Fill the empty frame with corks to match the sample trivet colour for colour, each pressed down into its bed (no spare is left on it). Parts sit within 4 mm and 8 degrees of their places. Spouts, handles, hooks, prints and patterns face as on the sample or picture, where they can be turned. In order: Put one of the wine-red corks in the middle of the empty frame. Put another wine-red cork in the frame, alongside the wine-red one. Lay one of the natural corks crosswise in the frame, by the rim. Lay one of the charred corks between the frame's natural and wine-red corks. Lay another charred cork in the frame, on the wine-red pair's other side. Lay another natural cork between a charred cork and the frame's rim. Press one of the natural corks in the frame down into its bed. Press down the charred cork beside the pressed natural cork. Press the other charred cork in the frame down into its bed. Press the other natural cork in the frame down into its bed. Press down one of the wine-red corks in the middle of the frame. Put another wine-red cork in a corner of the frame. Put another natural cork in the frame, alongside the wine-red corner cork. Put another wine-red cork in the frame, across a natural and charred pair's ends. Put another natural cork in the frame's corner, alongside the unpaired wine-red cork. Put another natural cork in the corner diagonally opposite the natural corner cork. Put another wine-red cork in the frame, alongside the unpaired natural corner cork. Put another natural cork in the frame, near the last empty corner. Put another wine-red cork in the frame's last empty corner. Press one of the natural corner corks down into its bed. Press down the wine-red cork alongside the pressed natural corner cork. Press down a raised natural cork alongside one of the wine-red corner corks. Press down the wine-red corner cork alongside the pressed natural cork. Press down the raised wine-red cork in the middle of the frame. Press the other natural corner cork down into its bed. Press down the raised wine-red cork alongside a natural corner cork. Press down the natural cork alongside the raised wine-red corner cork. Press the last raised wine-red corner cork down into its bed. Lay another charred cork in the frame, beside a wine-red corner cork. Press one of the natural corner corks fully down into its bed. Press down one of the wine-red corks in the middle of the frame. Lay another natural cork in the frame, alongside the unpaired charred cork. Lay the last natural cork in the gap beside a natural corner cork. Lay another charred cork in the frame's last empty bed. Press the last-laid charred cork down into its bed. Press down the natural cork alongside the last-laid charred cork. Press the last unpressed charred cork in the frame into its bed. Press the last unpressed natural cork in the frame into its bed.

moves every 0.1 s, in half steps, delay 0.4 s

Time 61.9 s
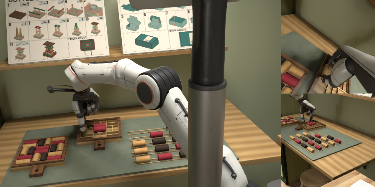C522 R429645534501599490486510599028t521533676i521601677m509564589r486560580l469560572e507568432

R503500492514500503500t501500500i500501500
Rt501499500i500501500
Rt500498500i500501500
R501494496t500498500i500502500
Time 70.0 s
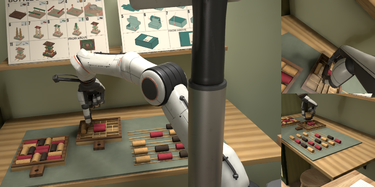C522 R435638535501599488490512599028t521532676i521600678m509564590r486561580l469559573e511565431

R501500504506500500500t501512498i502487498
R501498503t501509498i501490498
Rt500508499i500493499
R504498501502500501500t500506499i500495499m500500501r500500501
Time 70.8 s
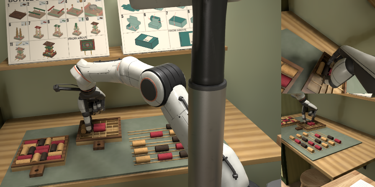C522 R435645536501600490491510599029t521531677i521600678m509564589r486561580l469560573e510566431

R505500493518500502500t501500500i500501500m500501497r500501498l500501498
R503500492t500500499i500502500r500501498
R501498496504500499500t500499500i500502500l500500499
Rt500498500i500502500
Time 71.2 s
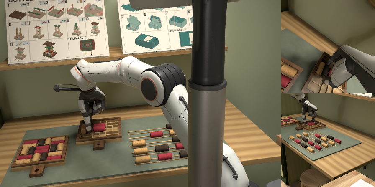C522 R435646536501600493491507599030t521530677i521600678m509563593r486560582l469558575e511564430

R501494496t500495500i500506500m500499502r500499502l500500501
R505470493t500494500i500507500m500499507l501498505
R508448490502496501500t500496500m500499508r500497509l501498504
R523456483502486501500m499500509l502496505
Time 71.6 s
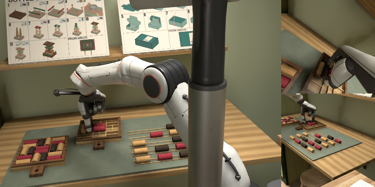C522 R435646536500600499490501600033t521529677i521602678m509564590r486561581l468559573e512562428

R541478474500474500500m499499508r500499506l501498505
R558492470499466502500m500499506r500500503
R565494466499462502500m500499504r500500503
R566496464500462500500m500500502r500500503l501500503
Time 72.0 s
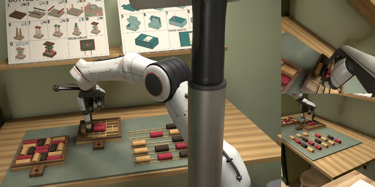C522 R437638533500600500486500599041t521524677i521609678m509563599r486558588l469556578e515559424

R566498464498462499500
R566498464497462501500
R568498465497462501500r500499501
R569498463497462501500
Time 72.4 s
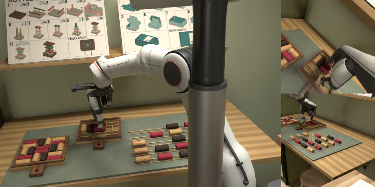C522 R450638526500600501459500591041t521523677i521609678m509561605r486558592l470555582e527550416

R567498462497464501500
R567498462498462499500
R567498462498462499500
R566498464497462501500
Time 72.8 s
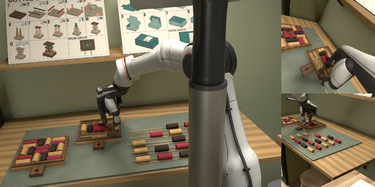C522 R464638519500600501435500576041t521523677i521610678m509562605r486557594l470555584e537546409

R566498464496462501500
R566498464496462499500
R566500464496462499500
R564500464496462499500
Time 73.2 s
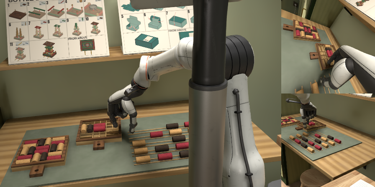C522 R478637511500600501416499555041t521523677i521610678m509562605r486557594l470555584e543544403

R566502464496462499500
R566504464496462499500
R566506464496462499500
R559508466496464499500
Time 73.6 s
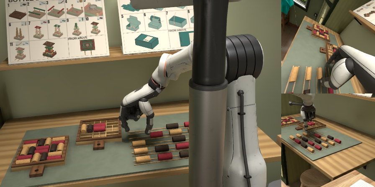C522 R492637503500600501404499529041t521523677i521610678m509562605r486557594l470555584e546543401

R551510470496468499500
R540510476496476499500
R531508484497482497500
R518504492495490496500
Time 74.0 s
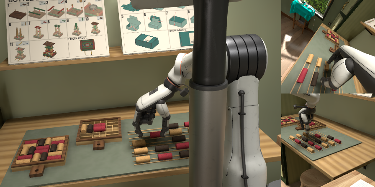C522 R504638496499600502400499504041t521523677i521610678m509562605r486557594l470555584e548543401

R507502498496496499500
hold
hold
hold
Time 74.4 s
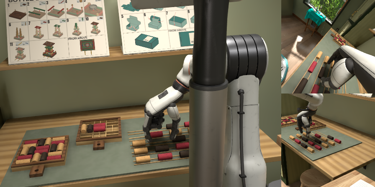C522 R511640492500600502401500487041t521523677i521610678m509562605r486557594l470555584e549543402

hold
hold
R499500497
hold
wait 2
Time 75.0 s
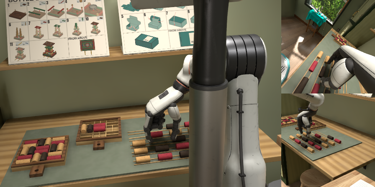C522 R512641492500600500401500487041t521523677i521610678m509562605r486557594l470555584e549543404

R501522498t500506500i500494500
R499544497
R499542497t500506500i500494500
R500524500t500505500i500494500
R503510499t500504499i500495499
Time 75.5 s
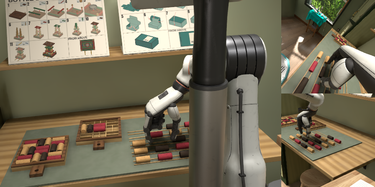C522 R511641492500600500401500487041t521523677i521609678m509562605r486557594l470555584e549544404

Rt501516497i502483497m500500497r500501497l500501498
Rt502525494i503475494m500500495r500500496l501500496
R501496498t502526494i503475494r500500496l501501496
R501478498t502525494m500500495r500500496l501501496
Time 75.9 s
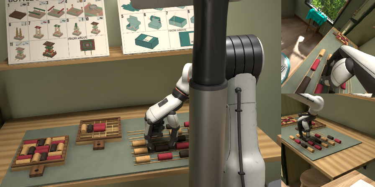C522 R511649492500600500401500487030t521531677i521602678m509562605r486557594l470555584e549544407

R500460500500502500500t502522495i502479495m500500496r500500496l501501496
R494452504499514497500t502519496i502482496m500500496r499500496
R486458510499526497500t502517497i502484497m500500496r499501496l500501497
R474462520499534497500t501515497i501486497m500500496r500501496l500501497
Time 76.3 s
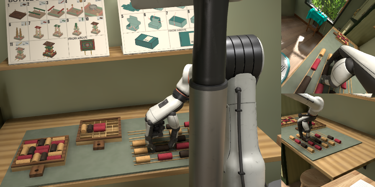C522 R511649492500600500401500487026t521533676i522599678m509562601r486557590l471555581e549544407

R464466529499538497500t501513497i501487497m500500496r500501496l500501497
R455476535498538499500t501511498i501488498m500501496r500501496l500501497
R453486536500538500500t501510498i502490498
R452494538501538498500m500502498r499502498l499501499
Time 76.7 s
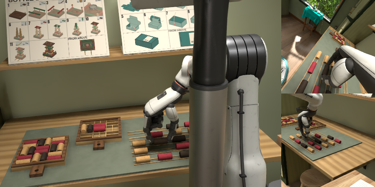C522 R510640493501600499400501497027t521533676i522600678m509562596r486557586l470557576e549543402

R452496538501538498500m500502498
R452498538501536498500t500511498r499502499l500501500
R452500538503536499500t500513498i501487498r500502499
R452500538503538499500t500514497i501486497
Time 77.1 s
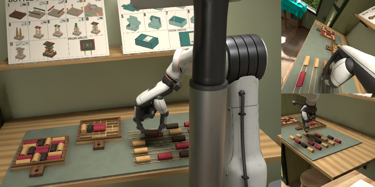C522 R499635501503600496404504529028t522532676i521600678m509563590r486558581l469558573e547543401

R452498538503538499500t501514497
R452500538501538498500t501513498i501487498
R452498540501538498500t501512498i501489498
R452500538501538498500t501511498i502489498
